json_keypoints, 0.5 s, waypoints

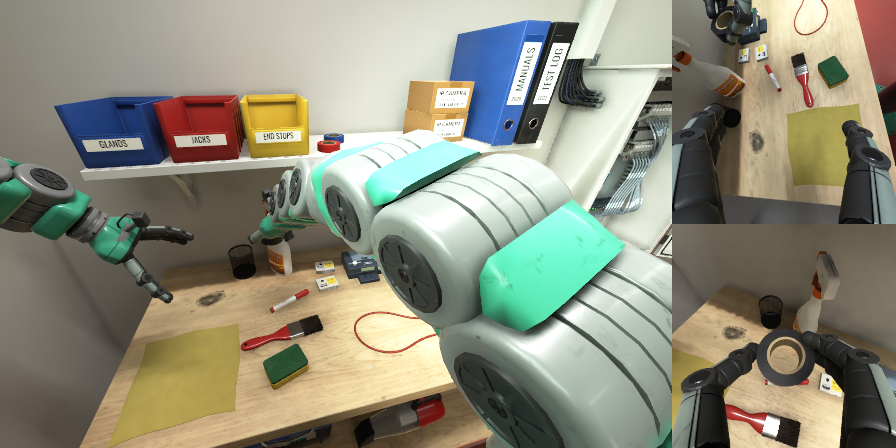R 655 102 271, 68 35 -64, 54 -83 13, 49, tips 0 -35 145, 12 26 146, -12 37 147. L 524 285 283, 27 -55 -79, -95 -4 -30, 126, tips 0 75 145, 12 -74 147, -12 -74 147. Camera 40 -9 637, 87 -9 -49, -10 -99 0
{"right": {"points": [573.2, 59.7, 347.5, 636.6, 130.6, 266.4, 674.2, 73.1, 275.1], "thumb": [0.0, -34.7, 145.3], "index": [11.5, 26.5, 145.8], "middle": [-11.5, 36.7, 146.9]}, "left": {"points": [491.4, 351.4, 377.7, 454.3, 282.4, 261.1, 593.5, 288.0, 305.0], "thumb": [0.0, 75.1, 145.4], "index": [11.5, -74.1, 146.5], "middle": [-11.5, -74.1, 146.5]}}

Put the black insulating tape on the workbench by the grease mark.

{"right": {"points": [623.7, 172.2, 197.8, 678.9, 247.6, 117.8, 715.5, 208.2, 124.3], "thumb": [0.0, -23.6, 143.3], "index": [11.5, 21.6, 144.7], "middle": [-11.5, 20.7, 144.6]}, "left": {"points": [491.5, 351.6, 377.7, 454.3, 282.5, 261.2, 593.5, 288.1, 305.0]}}
